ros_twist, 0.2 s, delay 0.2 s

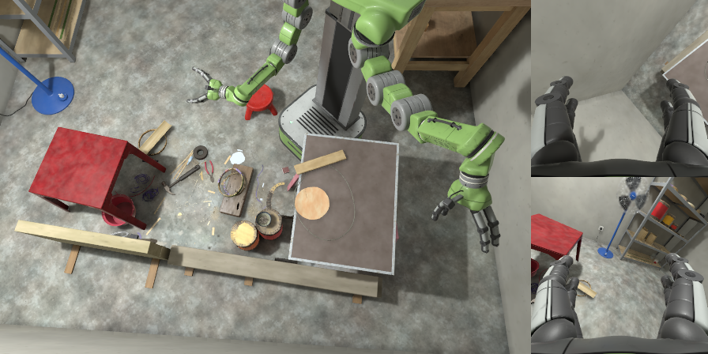R 551 -358 835, 45 -88 -17, -74 -47 47, 126, tips 18 -74 147, 18 74 147, -18 74 147, -18 -74 147. L 404 803 1289, 33 53 -78, -7 -81 -58, 126, tips 18 74 147, 18 -74 147, -18 -74 147, -18 74 147. Camera 861 624 2246, -17 -28 -95, -74 67 -6

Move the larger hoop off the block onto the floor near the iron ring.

right_twist: {linear: {x: 0.163, y: 0.387, z: 0.042}, angular: {x: -0.45, y: -0.38, z: 1.51}}
right_gripper: {position: 0.126}
right_thumb: {thumb_x: 0.000, thumb_y: 0.000, thumb_z: 0.000}
right_index: {index_x: 0.000, index_y: 0.000, index_z: 0.000}
right_middle: {middle_x: 0.000, middle_y: 0.000, middle_z: 0.000}
right_ring: {ring_x: 0.000, ring_y: 0.000, ring_z: 0.000}
left_twist: {linear: {x: 0.000, y: 0.000, z: 0.000}, angular: {x: 0.00, y: 0.00, z: 0.00}}
left_gripper: {position: 0.126}
left_thumb: {thumb_x: 0.000, thumb_y: 0.000, thumb_z: 0.000}
left_index: {index_x: 0.000, index_y: 0.000, index_z: 0.000}
left_middle: {middle_x: 0.000, middle_y: 0.000, middle_z: 0.000}
left_ring: {ring_x: 0.000, ring_y: 0.000, ring_z: 0.000}
